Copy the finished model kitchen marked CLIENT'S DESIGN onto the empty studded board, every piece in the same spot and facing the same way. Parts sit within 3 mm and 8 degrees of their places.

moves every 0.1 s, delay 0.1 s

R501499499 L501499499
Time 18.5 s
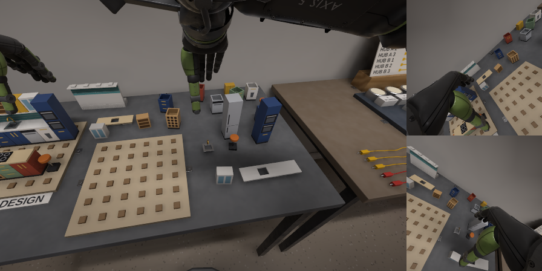C546 R497550327501600500500500600096t515488623i521606624m504606625r487607622l472604602e574514296 L413551328500600500499500400096t515512623i521394624m504394625r487393622l472396602e376517238 E499545

R501496499 L501496499
R501490499e499491500 L501489499e500491500
R501482498e500482500 L501481499e500483500
R502475499e499478500 L502475499e500478500
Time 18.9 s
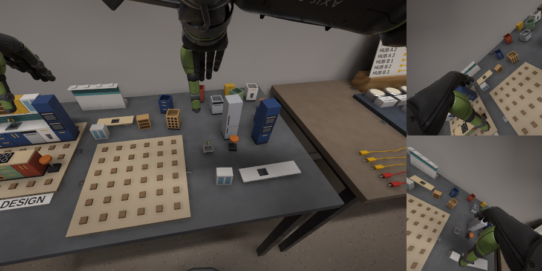C546 R497550327501600500500500600096t515488623i521606624m504606625r487607622l472604602e574514296 L413550328501600500499500400096t515512623i521394624m504394625r487393622l472396602e376518238 E499545

R502474499e499478500 L502474499e501478500
R501477499e499479500 L501477499e500479500
R501479498e499479500 L501479498e500480500
R501481498e500481501 L501480498e499481500
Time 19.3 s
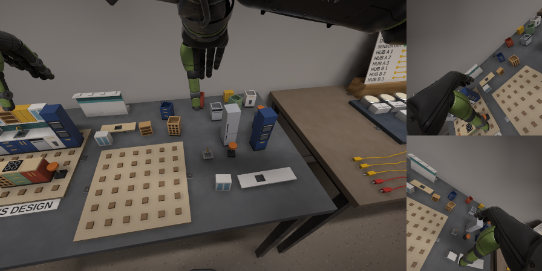C546 R497549327501600500500500600096t515488623i521606624m504606625r487607622l472604602e574514296 L413549328500600500499500400096t515512623i521394624m504394625r487393622l472396602e376517238 E499545

R501486499e500483502 L501485498e498484500
hold
R502499499
hold
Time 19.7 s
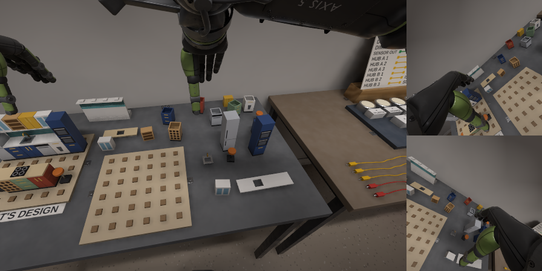C546 R497551327501600500500500600096t515488623i521606624m504606625r487607622l472604602e574513296 L413551327500600500499500400096t515512623i521394624m504394625r487393622l472396602e375517238 E499545

R501497498
hold
E503500
E518502
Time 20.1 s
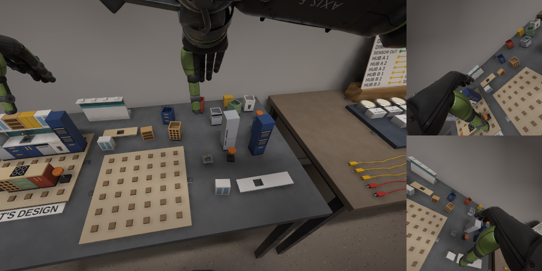C546 R498550326501600500500500600096t515488623i521606624m504606625r487607622l472604602e575513296 L413551327501600500499500400096t515512623i521394624m504394625r487393622l472396602e376517238 E499545

E540505
E553507
E546506
hold
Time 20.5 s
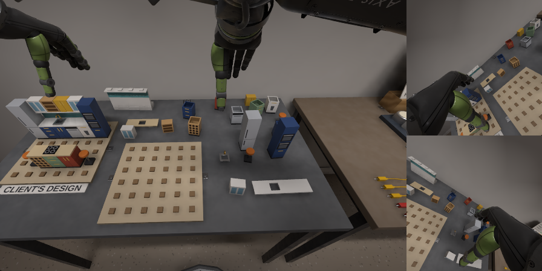C547 R514550326501600500516500599096t515488623i521606624m504606625r487607622l472604602e585513283 L430550340500600500483500401096t515512623i521394624m504394625r487393622l472396602e379517258 E508547

hold
hold
hold
hold
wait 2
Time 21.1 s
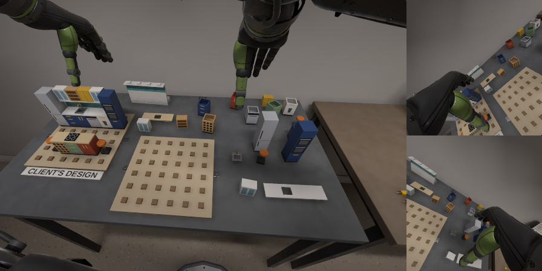C548 R520550325501600500522500597096t515488623i521606624m504606625r487607622l472604602e588513278 L438550345500600500477500403096t515512623i521394624m504394625r487393622l472396602e382517266 E512547

hold
Ri501500500r500489501l500498501
Ri502500500m501500500r500458494l502476507
Ri502500500m502500500r502437467l506446496
Rm502500500r503449447l507439468
Rr502476456l505461455
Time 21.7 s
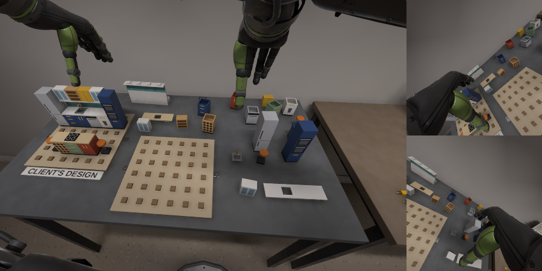C548 R520550325501600500522500597096t515488623i523605624m505606625r488550603l476563606e588513278 L438550345500600500477500403096t515512623i521394624m504394625r487393622l472396602e382517266 E512547

Rl501489465
Rr500500496l500501484
Rr500500498l500501494
Rr500501496l501500497 L500499499
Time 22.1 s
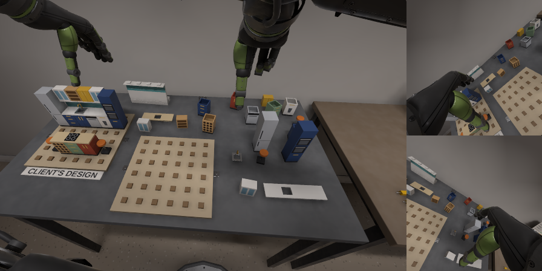C548 R520550325501600500522500597096t515488623i523606624m506606625r490539570l478539562e588513278 L438550345500600500477500403096t515512623i521394624m504394625r487393622l472396602e382517266 E512547

L496499499501499500500
Rr500500498 L488499498501497500500
Rr500500499 L480500498501496500500
L474502498501495499500e490516491
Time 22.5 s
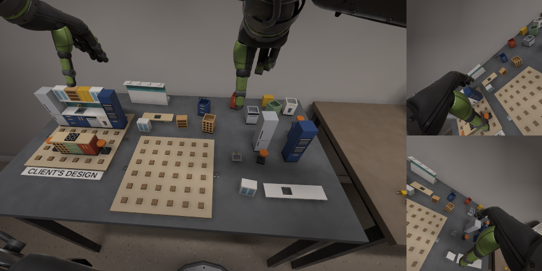C548 R520550325501600500522500597096t515488623i523606624m506606625r490540567l479539560e588513278 L434550345501600501480501402096t515512623i521394624m504394625r487393622l472396602e380518265 E512547

L470505497501494499500e488521490
L469508497501494499500e487527492
L470513497500495498500e488532494
L473517498499495498500e490536497
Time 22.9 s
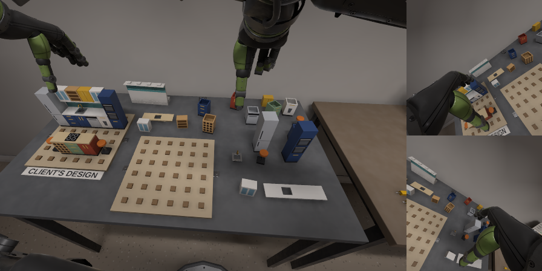C548 R520550325501600500522500598096t515488623i523606624m506606625r490540566l479539560e589513278 L421554345503600502488503401096t515512623i521394624m504394625r487393622l472396602e375529262 E512547

L479520499499496499500e493537502
L486521501499498499500e496538508
L495521504499500499500e500539513
L503521507498502499500e503537519
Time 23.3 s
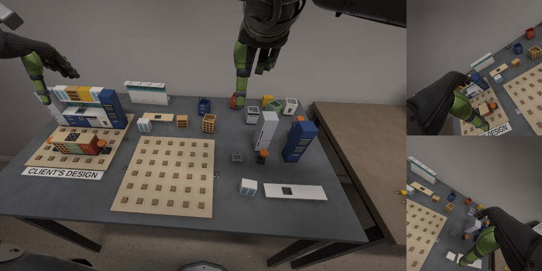C548 R520550325501600500522500597096t515488623i523606624m506606625r490540566l479539560e589513278 L413563346506600501492502400096t515512623i521394624m504394625r487393622l472396602e372546262 E512547

L510519508498503500500e507532522
L517514510499504502500e510526525
L521510510500505503500
L523504510501506502500
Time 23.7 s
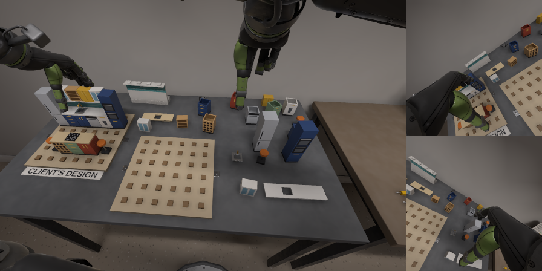C548 R521550325501600500522500597096t515488623i523606624m506606625r490540566l479539560e589513277 L418570350505600499487499401096t515512623i521394624m504394625r487393622l472396602e375560271 E512547

L523502508500506502500
L520500507500504503500
L516499505501503503500e510503516
L511498503501503502500e505500508
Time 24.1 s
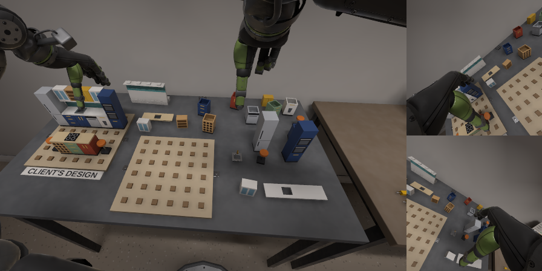C548 R520549325501600500522500597096t515488623i523606624m506606625r490540566l479539560e589513277 L427571354501600499480499402096t515512623i521394624m504394625r487393622l472396602e381567283 E512547

L506497500
L503498499
hold
hold
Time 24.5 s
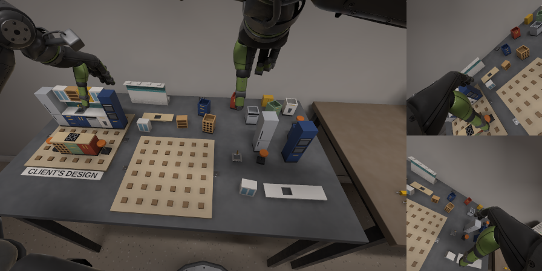C548 R520550325501600500522500598096t515488623i523606624m506606625r490540566l479539560e588513277 L429571355500600500478500403096t515512623i521394624m504394625r487393622l472396602e383567285 E512547

hold
hold
L501498498
L502497497
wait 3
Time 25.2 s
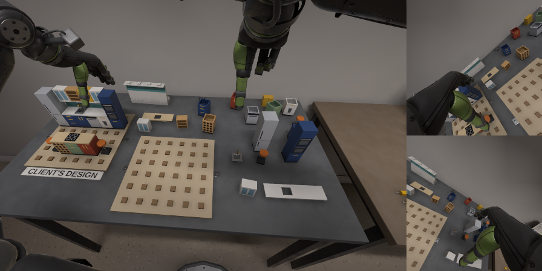C548 R520550325501600500522500597096t515488623i523606624m506606625r490540566l479539560e589513277 L430571355500600500478500403096t515512623i521394624m504394625r487393622l472396602e383567285 E512547

B503499501
B511495504
B522490509
B532485513
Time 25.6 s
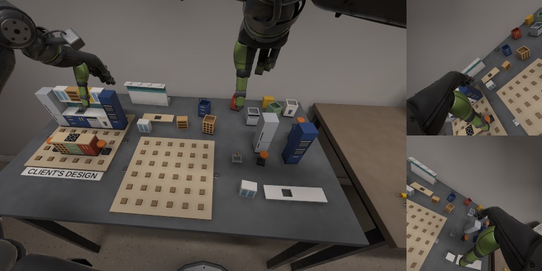C548 R521549325501600500522500598096t515488623i523606624m506606625r490540566l479539560e589513278 L430571355501600500478500403096t515512623i521394624m504394625r487393622l472396602e384567286 E512547

B541481516
B547479518
B550478520
B550477520
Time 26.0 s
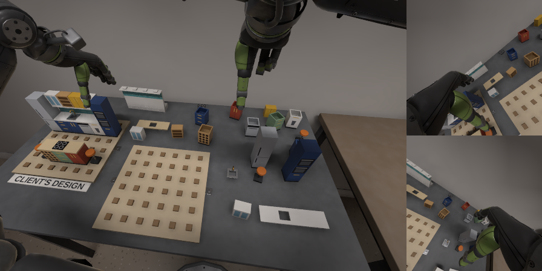C548 R521550325501600500522500597096t515488623i523606624m506606625r490540566l479539560e587513274 L430571355500600500478500403096t515512623i521394624m504394625r487393622l472396602e381567284 E512547

B548478519
B544481518
B537483515
B529487512
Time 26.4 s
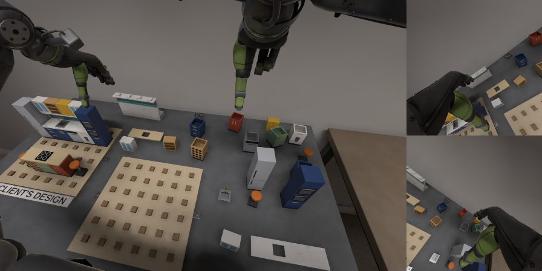C548 R520550324501600499522500598096t515488623i523606624m506606625r490540566l479539560e587513274 L429571354500600499478499403096t515512623i521394624m504394625r487393622l472396602e381567283 E512547

B519492508
B508496503
hold
hold
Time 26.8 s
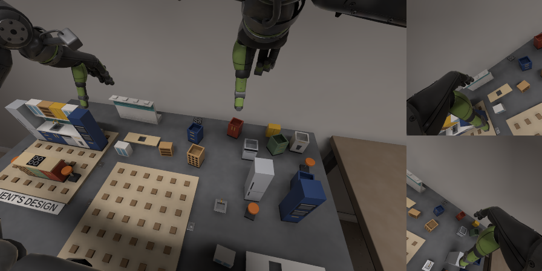C548 R520550324501600499522500598096t515488623i523606624m506606625r490540566l479539560e587512276 L429571353500600499478499403096t515512623i521394624m504394625r487393622l472396602e381566283 E512547

hold
hold
hold
hold
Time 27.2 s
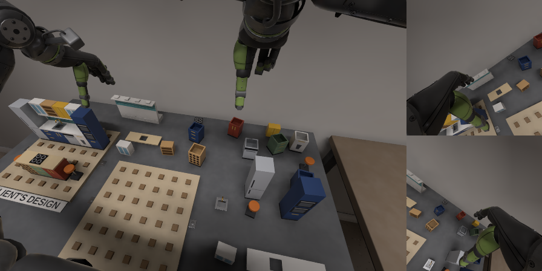C548 R520550325501600500522500597096t515488623i523606624m506606625r490540566l479539560e589513278 L430571355500600500478500403096t515512623i521394624m504394625r487393622l472396602e383567286 E512547

hold
hold
hold
R505492500t500504501i500496501m500495500
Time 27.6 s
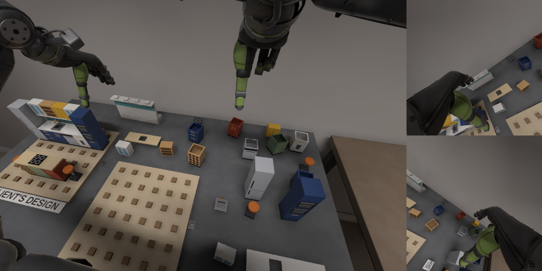C548 R520550325501600500522500597096t515488623i523606624m506606625r490540566l479539560e588513277 L430571355500600500478500403096t515512623i521394624m504394625r487393622l472396602e383567285 E512547

R511489504t500507502i500494502m500496500l500500499
R522500508t500503501i501497501m500496500
R531515512500501500500
R538525515500502500500
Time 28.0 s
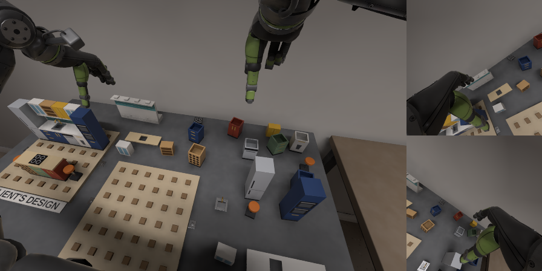C548 R527549328501600500523500597094t515492624i524601626m506602625r490540566l479539559e592513276 L430571355500600500478500403096t515512623i521394624m504394625r487393622l472396602e383567285 E512547

R540530516
R540533516501501500500
R538533516501502500500
R539533516
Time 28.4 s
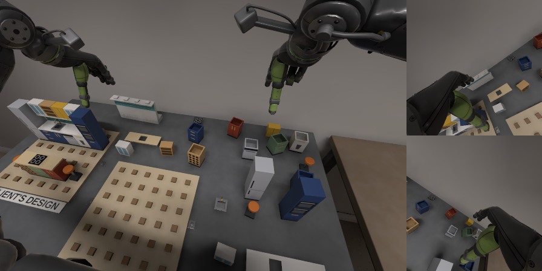C548 R544563335501600500525500597095t515492624i524601626m506601625r490540566l479539559e604524273 L430571355500600500478500403096t515512623i521394624m504394625r487393622l472396602e382567285 E512547

R539532516500502500500
R539532516500503501500
R539533516
R540533516501502500500
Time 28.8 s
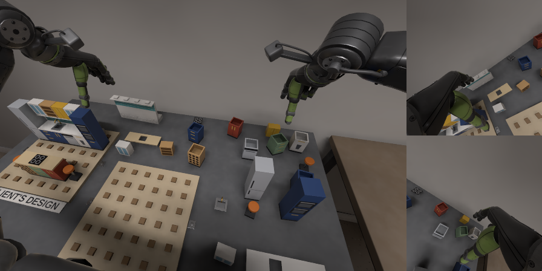C548 R561578343500600499528501596095t515492624i524601626m506601625r490540566l479539559e613534269 L429571355500600500478500403096t515512623i521394624m504394625r487393622l472396602e382567285 E512547

R540533515
R539533516501502500500
R539533516501502500500
R538533516501502500500
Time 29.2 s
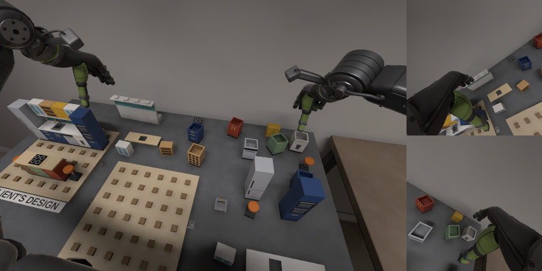C548 R578593350500600499530501595095t515492624i524601626m506601625r490540566l479539559e618543265 L429571355500600500478500403096t515512623i521394624m504394625r487393622l472396602e382567285 E512547

R538534515
R536535514501501500500e501514500
R533534513501501500500
R522529509
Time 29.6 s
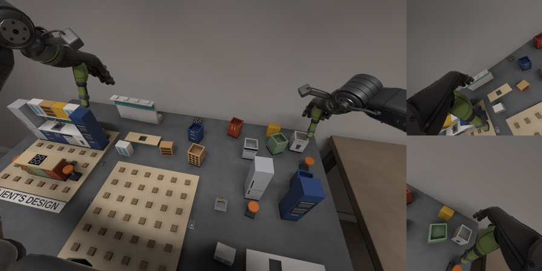C548 R594609357500600499532501595095t515492624i524601626m506601625r490540566l479539559e619550263 L429571355500600500478500403096t515512623i521394624m504394625r487393622l472396602e382567285 E512547

R511523504501501500500
R503512501
hold
hold
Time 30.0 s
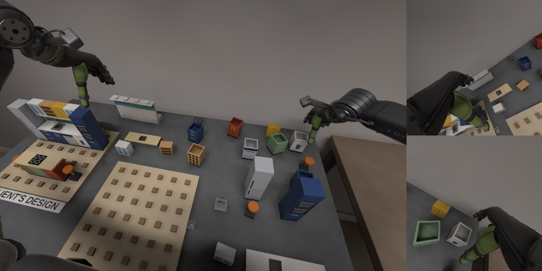C548 R599618359500600500532500595095t515492624i524601626m506601625r490540566l479539559e619555264 L429571355500600500478500403096t515512623i521394624m504394625r487393622l472396602e382567285 E512547

hold
hold
R501499499
R499504501t500512500i500489500m500488500
R495514503499499499500
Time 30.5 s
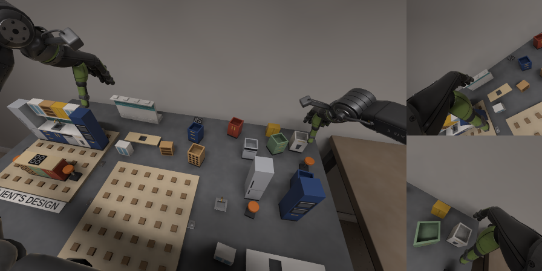C548 R599618359500600500533500595094t515492624i524601626m506601625r490540566l479539559e619555264 L429571355500600500478500403096t515512623i521394624m504394625r487393622l472396602e382567285 E512547

R494521504t500510500i500490500m500488500
R498522502t500509499i500491499m500488500
R500517499t500512500i500490500m500488500
R501511498t500512500i500490500m500488500
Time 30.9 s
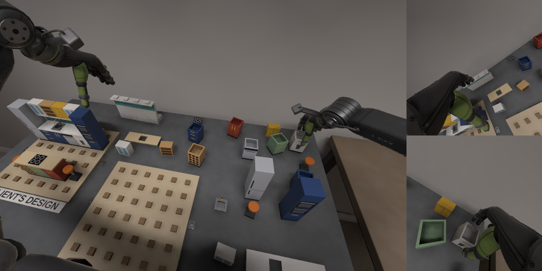C548 R597627361501600499532501595063t515507624i524586626m506584625r490540566l479539559e617558267 L429571355500600500478500403096t515512623i521394624m504394625r487393622l472396602e382567285 E512547

R500506498t500511500i500488500m500495500
Rt500508500i500495500m500495500
R500500499t500497500i500494500m501500500
Rt500505499i499496499m500495499
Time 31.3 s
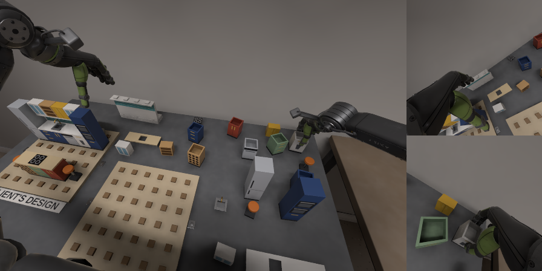C548 R597629361501600499532500595046t515516625i524577626m506577626r490540566l479539559e616560267 L429571355500600500478500403096t515512623i521394624m504394625r487393622l472396602e382567285 E512547

Rt501513498i499493499m500492498r500500497l500500498
Rt502522496i499492498m499490497l501500497
Rr500500497
Rt502522496i499490498m500489497r500500497l501501497
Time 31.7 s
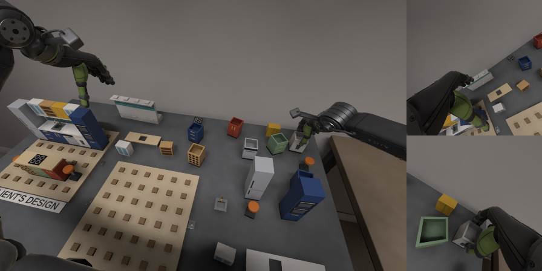C548 R597629361501600499532500595044t515516624i524575625m506575625r490540563l479539557e616560267 L429571355500600500478500403096t515512623i521394624m504394625r487393622l472396602e382567285 E512547

Ri499489498r500500497
R501498498r500500497l500500498
Rr500501497l500500498
hold
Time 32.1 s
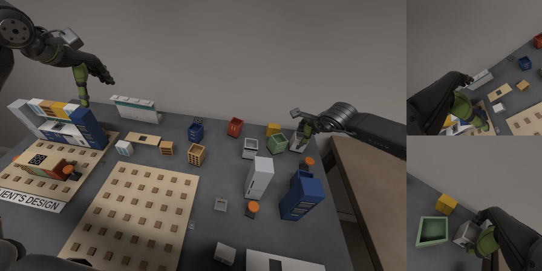C548 R597629360501600499532501595044t515516624i524575625m507575625r490540560l479540554e616560267 L429571355500600500478500403096t515512623i521394624m504394625r487393622l472396602e382567285 E512547

R501498499r500501498l500501498
hold
R501496499r500501498
R500486499
R500473498r500501499l500501499
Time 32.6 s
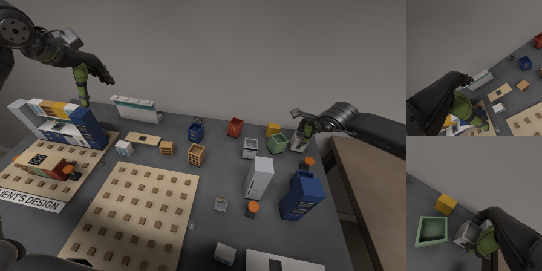C548 R597629360501600499532500595044t515516624i524575625m507575625r490541557l478541552e616560267 L429571355500600500478500403096t515512623i521394624m504394625r487393622l472396602e382567285 E512547

R500459498
R499450498r499502499
R492448496
R483453492
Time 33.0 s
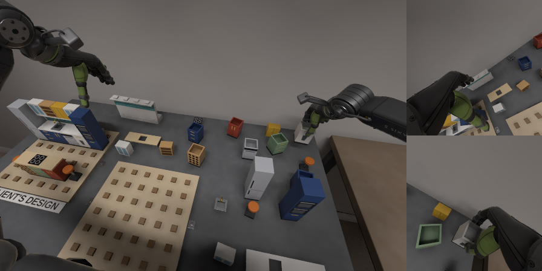C548 R597613360501600500532500595044t515516624i524575625m507575625r490542556l478542551e618553265 L429571354500600500478500403096t515512623i521394624m504394625r487393622l472396602e382567285 E512547

R470470486500499500500
R458486482
R452498480e493493508
R452504479499499500500
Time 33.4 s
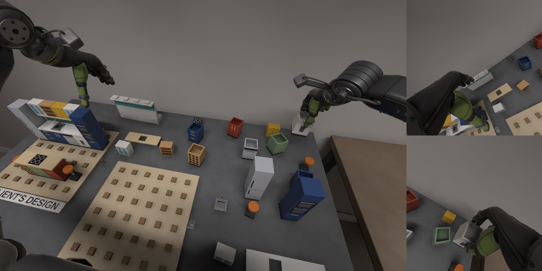C548 R584599355501600500531500595044t515516624i524575625m507575625r490543556l478542551e618547265 L429571355500600500478500403096t515512623i521394624m504394625r487393622l472396602e382567285 E512547

R452507479
R451508479500498501500
R451507479
R452506479
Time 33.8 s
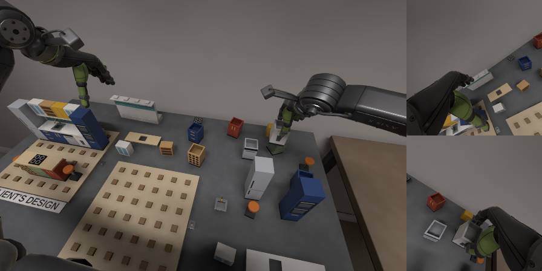C548 R562602347501600500529500596044t515516624i524575625m507575625r490543556l478542551e613546271 L429571355500600500478500403096t515512623i521394624m504394625r487393622l472396602e382567285 E512547

R452506479499499500500
R452507479499498500500
R452507479
R452507479500498500500
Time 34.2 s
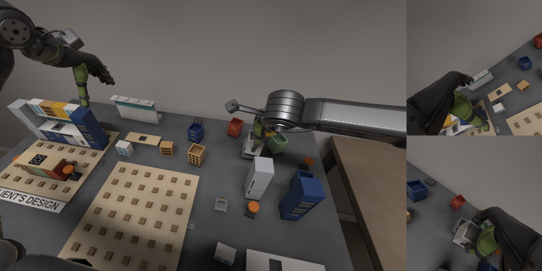C548 R541605338501600500527500596044t515516624i524575625m507575625r490543556l478542551e604547280 L429571355500600500478500403096t515512623i521394624m504394625r487393622l472396602e382567285 E512547

R452507479
R452507479500498501500
R452507479
R453507479499499500500
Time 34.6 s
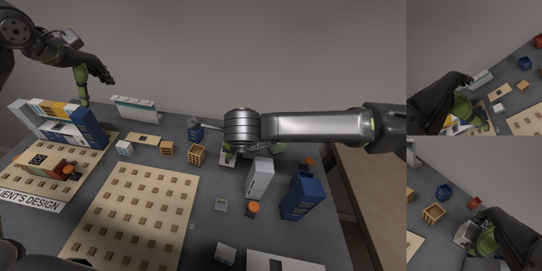C548 R519609329500600500525500597044t515516624i524575625m507575625r490543556l478542551e588549289 L430571355500600500478500403096t515512623i521394624m504394625r487393622l472396602e383567285 E512547

R452506479499499500500
R452506479500499500500
R453507479e454520507
R453508479500499500500e451525503
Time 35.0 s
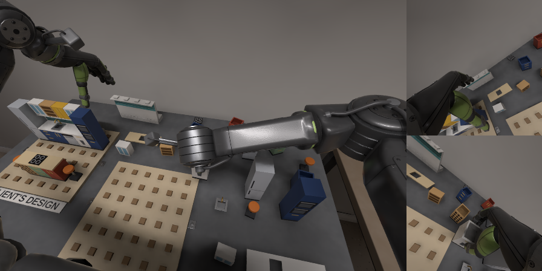C548 R497612321501600499524500597044t515516624i524575625m507575625r490543556l478542551e568552296 L430571355500600500478500403096t515512623i521394624m504394625r487393622l472396602e383567285 E512547

R454510480500498501500e453525499
R458512482e456526495
R472518486e469524494
R487518492e484519495
